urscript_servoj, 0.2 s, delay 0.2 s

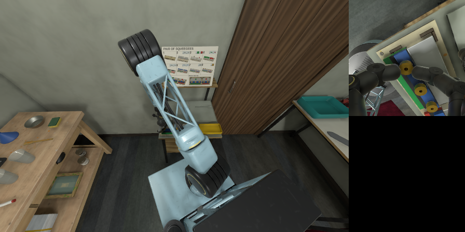R joints -16 44 -18 126 48 17 12, 560 8 50, -1 0 -100, 56 -83 -1, 16, tips 0 -22 158, 30 94 176, 0 18 161, -30 95 176. Torso joints 611. Camera 9 170 936, 57 -27 -78, -43 -90 0
servoj([-0.2864, 0.7692, -0.3118, 2.2035, 0.8448, 0.2943, 0.2108])
rq_move(228)
set_thumb([0.000, -0.022, 0.158])
set_index([0.030, 0.094, 0.176])
set_middle([0.000, 0.018, 0.161])
set_ring([-0.030, 0.095, 0.176])
set_torso([0.611])

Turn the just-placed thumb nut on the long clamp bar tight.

servoj([-0.2874, 0.7694, -0.3122, 2.2030, 0.8435, 0.2944, 0.2102])
rq_move(214)
set_thumb([0.000, -0.025, 0.158])
set_index([0.030, 0.110, 0.167])
set_middle([0.000, 0.022, 0.161])
set_ring([-0.030, 0.112, 0.167])
